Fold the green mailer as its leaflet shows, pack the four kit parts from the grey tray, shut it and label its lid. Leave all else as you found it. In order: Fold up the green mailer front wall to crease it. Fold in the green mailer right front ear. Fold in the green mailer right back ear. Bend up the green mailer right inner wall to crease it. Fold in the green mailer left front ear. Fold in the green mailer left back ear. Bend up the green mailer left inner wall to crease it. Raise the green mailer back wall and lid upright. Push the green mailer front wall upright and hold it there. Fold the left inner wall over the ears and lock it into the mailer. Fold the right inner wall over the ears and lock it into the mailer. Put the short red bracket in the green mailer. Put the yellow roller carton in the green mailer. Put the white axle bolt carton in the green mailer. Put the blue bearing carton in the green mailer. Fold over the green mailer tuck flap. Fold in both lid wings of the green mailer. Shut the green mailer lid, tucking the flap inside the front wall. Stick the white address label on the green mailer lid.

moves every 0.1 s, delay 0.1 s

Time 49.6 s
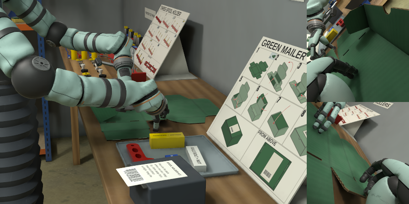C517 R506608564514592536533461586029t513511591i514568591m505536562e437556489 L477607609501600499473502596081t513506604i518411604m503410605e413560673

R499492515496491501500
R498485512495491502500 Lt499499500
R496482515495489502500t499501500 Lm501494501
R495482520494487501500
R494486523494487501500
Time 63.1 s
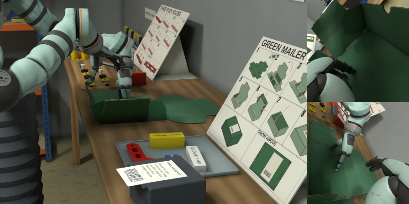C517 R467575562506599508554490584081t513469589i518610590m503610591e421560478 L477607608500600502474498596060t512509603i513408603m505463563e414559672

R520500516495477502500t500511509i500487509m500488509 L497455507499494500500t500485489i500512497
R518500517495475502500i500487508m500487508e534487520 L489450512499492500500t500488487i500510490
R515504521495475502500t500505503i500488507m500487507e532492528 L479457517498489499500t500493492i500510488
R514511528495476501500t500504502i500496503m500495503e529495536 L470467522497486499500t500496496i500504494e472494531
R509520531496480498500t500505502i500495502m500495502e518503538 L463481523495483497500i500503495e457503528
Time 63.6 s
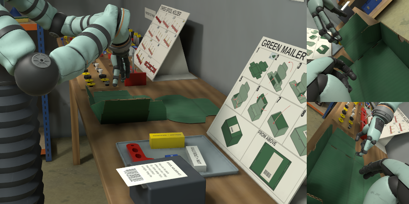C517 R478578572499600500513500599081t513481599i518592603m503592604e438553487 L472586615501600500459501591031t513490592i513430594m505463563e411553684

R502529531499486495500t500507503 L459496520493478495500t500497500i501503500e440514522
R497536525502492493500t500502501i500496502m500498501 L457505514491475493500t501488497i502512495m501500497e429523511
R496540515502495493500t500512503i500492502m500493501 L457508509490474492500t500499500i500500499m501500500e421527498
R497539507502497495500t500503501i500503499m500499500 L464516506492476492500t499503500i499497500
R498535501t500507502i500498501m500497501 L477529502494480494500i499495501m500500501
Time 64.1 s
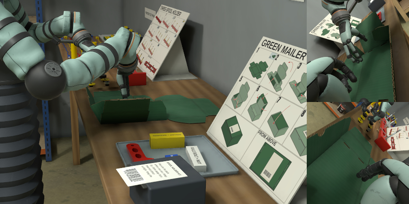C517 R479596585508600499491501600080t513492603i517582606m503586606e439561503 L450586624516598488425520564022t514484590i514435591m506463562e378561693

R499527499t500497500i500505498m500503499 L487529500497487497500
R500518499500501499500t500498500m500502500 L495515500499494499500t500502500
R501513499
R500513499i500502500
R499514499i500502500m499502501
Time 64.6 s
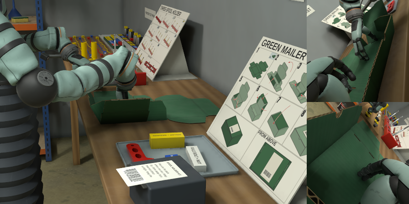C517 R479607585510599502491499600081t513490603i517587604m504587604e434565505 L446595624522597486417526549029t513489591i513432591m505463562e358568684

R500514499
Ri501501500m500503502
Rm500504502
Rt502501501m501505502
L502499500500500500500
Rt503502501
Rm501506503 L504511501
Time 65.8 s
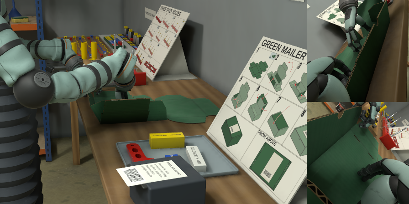C517 R479607585511599504492497600081t512491604i518589604m503587606e434566505 L451606625522597486418526552029t513489591i513432591m505463562e362569684

Rm501508500 L521491501501516502500
L518491494501517502500
Rm500509500 L516492489501518502500t500499499
Rt504502501 L514493486501518502500e536486503
L511494483501518502500
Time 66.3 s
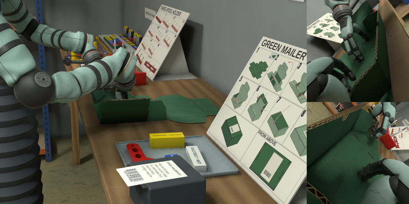C517 R479607585511599504491497600081t512490603i518588604m504587605e434566505 L461602623515597483437523574029t513490591i513432591m505463562e385557694

Rt504502500m500510500 L509496481501518502500t499499499
L506498478501517503500
L502501475503516505500
Rt506502500m499510500 L498503475503515507500
Rt506503500m499510500 L493505477502514509500
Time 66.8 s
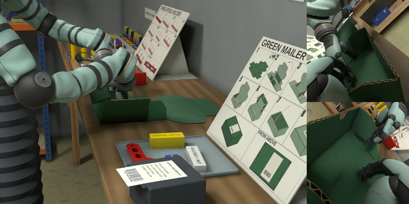C517 R479607585511599504491497600081t512490603i518588604m504588605e434566505 L463601611505599483464517592028t513488590i513432591m505463562e403553690

Rt507504501 L489507480502514510500t500501500
Rt506504501m499510500 L485509483501513510500
Rt501501501m499503500 L488507490500510507500
Rt500501501i500497501m499499500 L497502498500504503500
Rt500508502i499493502m500496500 L508496507500496498500
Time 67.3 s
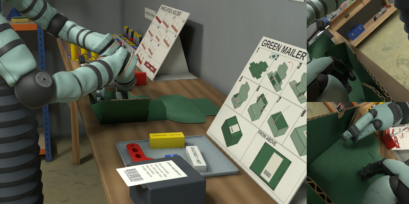C517 R479607585511599503491498600081t513490602i518588604m504588605e434566505 L456604601485598488486510598028t512489590i513432591m505463562e413553681

Rt500512503i499492503m500497502 L519490515499487492500
Rt501509503i500495502m500499502 L523486523498482488500
Rt501507502i500497501 L523483530497481488500t501501500
Ri500498500m500500501 L522486538497482491500t501500500
Rt501506502i500499500m500501501 L523495545499483496500
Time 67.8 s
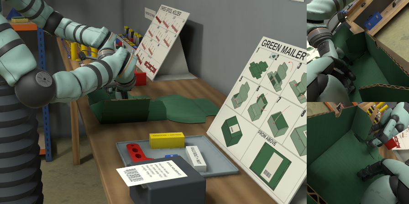C517 R479607586511599503491498600081t512489603i518586605m503586604e434566505 L465599610503599484465516592029t513489590i513432591m505463562e406552689

Rt501505502i500501500 L525503546500483499500
Rt501504502 L529508545501483501500
Ri500502499 L533511539501482501500
Rt501503501m500502502 L536514532501482501500
L535516523502484501500
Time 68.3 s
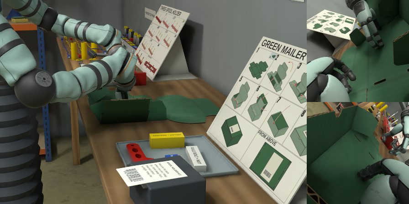C517 R479607586511599503491498600081t512489603i517586605m503586604e434566505 L480600634511598486437518576028t513489590i513432591m505463562e401549694

Rt501502501 L531518515503487502500
L522515508502492502500
L511507502
L503502500501499500500
hold
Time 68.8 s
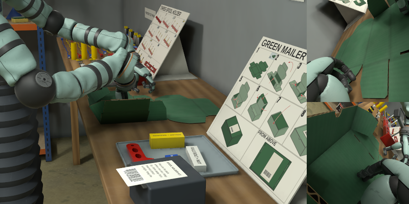C517 R479607586511599504491497600081t512489603i517585605m503586604e434566505 L493607641511599490424514563028t513489590i513432591m505463562e407551689

hold
L501506498
L501511496
L502508495
L503503494
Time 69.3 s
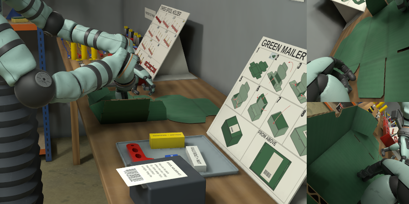C517 R479607586511599504491497600081t512489603i517585605m503586604e434566505 L493610641511599491423514563028t513489590i513432591m505463562e407553687

R501513498 L504503492500499500500
L503503492499499499500
L502502494496500495500
L502500496492501490500
L501500496490500488500t504499500
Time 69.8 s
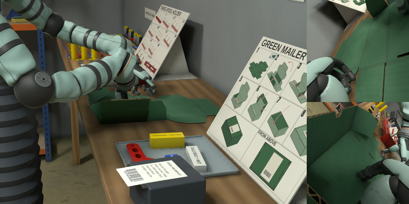C517 R479607586511599504491497600081t511489603i517585605m503586604e434566505 L493609638514598490423518562029t510490591i513432591m505463562e407554687

L501500496489500488500
L502498496491500490500t505498500
L503496496494499493500t506498500
L503493495495500495500t507497499
L503489494496500495500
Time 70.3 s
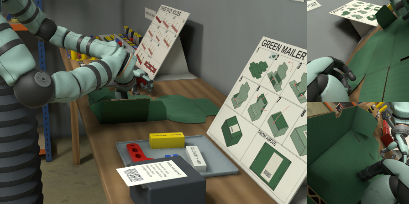C517 R479607586511599504492497600081t511489603i517585606m503586604e434566505 L493607638532592475429540558031t510491591i513432591m505463562e399558687

L503485490496499496500
L504484486496499496500t507496498
L505483481497500497500t508496499
L505485479497500498500t509496499
L505494484t510498499
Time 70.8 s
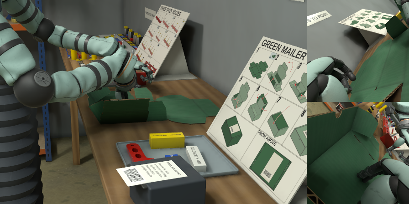C517 R479607586511599504492497600081t512488603i517584606m502584604e433566505 L494598635538588471432548556028t510488590i513432591m505463562e398558689

L504504492
L501514503500500501500t508503500
L499522512501500502500t507505501
L498524513502503503500t506506502
L498522509503507504500t506507502
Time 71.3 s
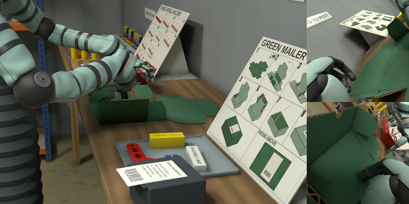C517 R479607586511599504492497600081t512488603i517584606m502585604e434566505 L494599636537588470432548556023t514484589i513432591m505463562e398557689

L499518503504509505500t505505501
L500514500504510505500t501503500
L501507500t495500500
L501502501501502501500t494498500
Lt494499500
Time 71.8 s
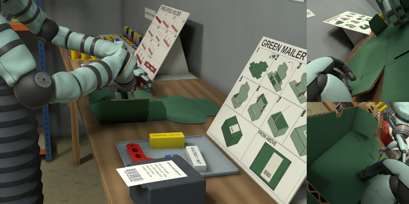C517 R479607585511599504492497600081t512489603i517585605m502586604e434566505 L492607638527592471438539568030t519490591i513432591m505463562e401558686

Lt495499500
L503501499500501500500
L505502493501504501500t497500500
L507501486502507502500
L506493485503508503500t498500500
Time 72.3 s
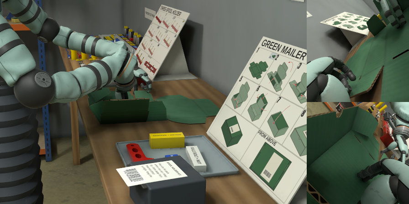C517 R479607585511599504492497600081t512489603i517585605m502586604e434566505 L493608637525593472440538570028t512489591i513432591m505463562e403558685

L504485487504509503500
L503482485504511503500t502500500
L503483480505513504500t502500500
L503486476505514503500
L504490474504513502500t502500500
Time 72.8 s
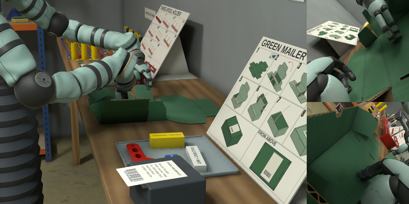C517 R479607585511599504492497600081t512489603i517585606m503585604e434566505 L494601628514596476453528584028t511489591i513432591m505463562e413552683

L504496473504513502500
L503502474504513502500
L504508475504510502500
L504513478504506502500
L504517482
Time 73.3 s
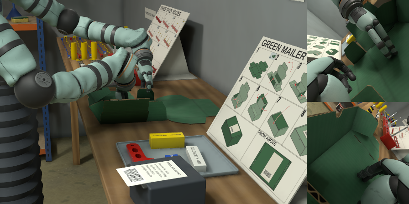C517 R479607585511599504492497600081t512489603i517585606m503585604e434566505 L495600614506598481474520595029t513489591i513432591m505463562e424549672

L504519487t500500499
L502511494
L501499501t500500499
L500489509500498500500
L499480517500495500500
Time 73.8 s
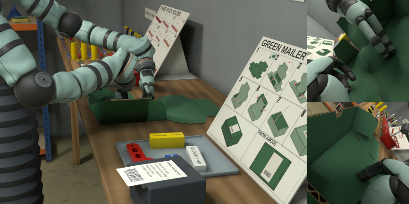C517 R479607585511599504492497600081t512489603i517585605m503586604e434566505 L496606608504598483476518595028t513489590i513432591m505463562e427550665

L498481526498492499500
L495486531496488499500t500501500
L482488534496486499500e468497542
L468489535496485499500
L459495533498483500500
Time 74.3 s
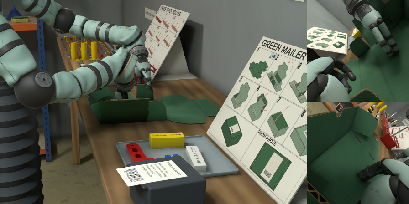C517 R479607585511599504492497600081t512489603i517585605m503586604e434566505 L492597622510598481459522589028t513489590i513432591m505463562e417548683

L456501530499481501500
L454505526500481501500
L454507523501481502500e444501520
L456511520501481503500e443510509
L459515518502481503500
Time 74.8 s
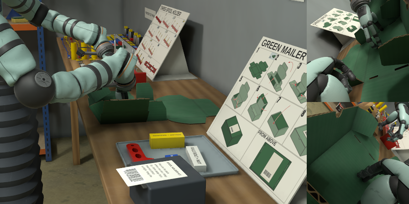C517 R479607585511599504492497600081t512489603i517585606m503585604e434566505 L467598638516598485431522569029t513489590i513432591m505463562e387546702

L468522514503484504500
L479526509503488505500
L490518505502493504500
hold
hold
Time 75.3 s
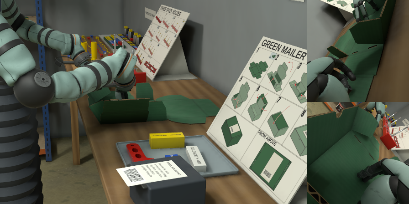C517 R479607585511599504492497600081t512489603i517585605m502586604e434566505 L451608645513599492414515549029t513489590i513432591m505463562e367553700

hold
hold
hold
L503501500
L504502500
L504501500
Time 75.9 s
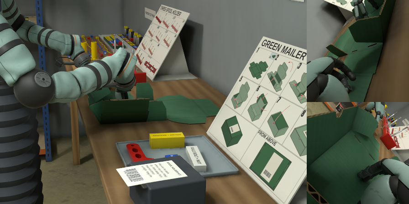C517 R479607585511599504492497600081t512489603i517585605m502585604e434566505 L451609645512599493414514549029t513489590i513432591m505463562e367554700

hold
hold
L501503500
L501506500501501500500
L504505501
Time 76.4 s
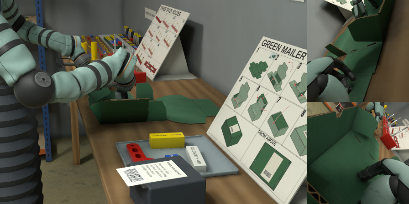C517 R479607585511599504492497600081t512489603i517585605m502586604e434566505 L452609645512599493414514549029t513489590i513432591m505463562e368554699

L507503502
L509503502t499500500
L510502502499500500500
L507501501496500495500
L504500501493500489500
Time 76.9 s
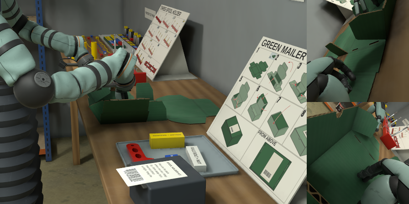C517 R479607585511599504492497600081t512489603i517585605m502586604e434566505 L454609645514599493414515549029t514489590i513432591m505463562e370554699

L502499502492500486500
L502499502492500485500
L503497502494500484500t498499500
L503494501497500484500
L502491499503501485500
